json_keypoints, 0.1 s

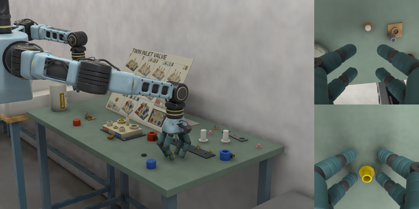R 492 -457 793, 0 0 -100, -100 0 0, 25, tips 19 -20 131, 19 21 131, -19 20 131, -19 -21 131. L 403 198 906, 0 0 -100, 0 -100 0, 26, tips 19 21 131, 19 -21 131, -19 -21 131, -19 21 131. Base. Camera -256 -1619 1354, 49 83 -27, 86 -51 -1
{"right": {"points": [492.9, -457.5, 913.2, 514.9, -457.0, 793.1, 470.0, -457.1, 793.3], "thumb": [18.8, -20.5, 131.2], "index": [18.6, 20.7, 131.0], "middle": [-18.6, 20.4, 130.6], "ring": [-18.6, -20.7, 130.7]}, "left": {"points": [403.1, 198.0, 1026.3, 402.8, 175.4, 906.2, 402.8, 221.0, 906.3], "thumb": [18.6, 20.9, 130.9], "index": [18.6, -20.9, 131.3], "middle": [-18.6, -20.9, 131.3], "ring": [-18.6, 21.0, 131.2]}, "base": [0.0, 0.0, 0.000]}

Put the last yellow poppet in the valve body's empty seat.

{"right": {"points": [492.9, -457.6, 913.2, 509.9, -457.1, 793.1, 474.9, -457.2, 793.2], "thumb": [18.8, -15.5, 131.2], "index": [18.6, 15.7, 131.0], "middle": [-18.6, 16.4, 130.6], "ring": [-18.6, -16.7, 130.7]}, "left": {"points": [402.9, 197.9, 1026.3, 402.8, 175.1, 906.3, 402.8, 221.0, 906.3], "thumb": [18.6, 21.1, 131.0], "index": [18.6, -21.1, 131.5], "middle": [-18.6, -21.1, 131.5], "ring": [-18.6, 21.2, 131.4]}}
